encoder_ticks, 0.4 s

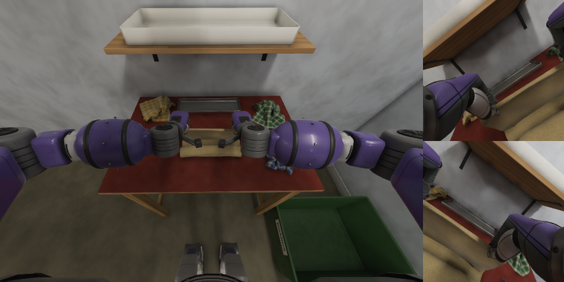R joints 71 43 -91 121 1 -77 91, 473 -95 129, 35 0 -94, 94 0 35, 0, tips 14 36 125, 19 51 126, 4 48 125, -13 47 121. L joints 72 44 -93 121 1 -76 92, 474 102 130, 35 0 -94, -94 0 -35, 0, tips 14 -38 125, 20 -51 126, 3 -49 125, -12 -47 121. Torso joints 522. Base. Head 0 54. Camera 97 0 568, 58 0 -81, 0 -100 0
2850,2539,1011,3419,2057,1167,3078,0,14,36,125,19,51,126,4,48,125,-13,47,121,2870,2553,990,3423,2062,1180,3097,0,14,-38,125,20,-51,126,3,-49,125,-12,-47,121,522,0,0,2048,2047,2666

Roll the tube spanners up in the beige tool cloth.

2834,2542,1004,3431,2024,1159,3090,0,17,57,117,19,38,120,4,44,122,-13,47,121,2855,2557,983,3434,2033,1170,3105,0,17,-59,117,20,-38,121,4,-44,123,-12,-47,121,522,0,0,2048,2047,2665
